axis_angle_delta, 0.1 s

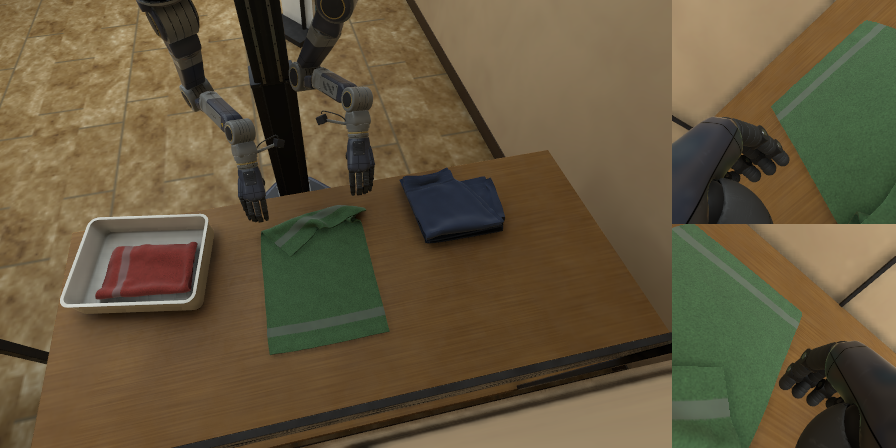R 402 -97 153, 9 0 -100, 100 0 9, 69, tips 15 5 124, 21 88 125, 4 89 125, -12 89 122, -26 88 109. L 404 189 208, 9 -1 -100, -99 14 -9, 68, tips 15 -5 125, 21 -88 125, 4 -89 125, -13 -89 122, -28 -91 109. Base. Camera 1041 16 1079, -50 9 -86, 20 98 -1

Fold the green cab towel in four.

right position: 0.0 0.0 0.0; gripper: 6.9; thumb: 0.0 0.0 0.0; index: 0.0 0.1 0.0; middle: 0.0 -0.1 0.0; ring: -0.1 -0.1 0.0; little: -0.1 0.3 -0.1
left position: 0.0 0.0 0.0; gripper: 6.9; thumb: 0.0 0.0 0.0; index: 0.0 0.0 0.0; middle: 0.0 -0.1 0.0; ring: 0.0 0.0 0.0; little: 0.0 0.0 0.0
base: 0.0 0.0 0.0
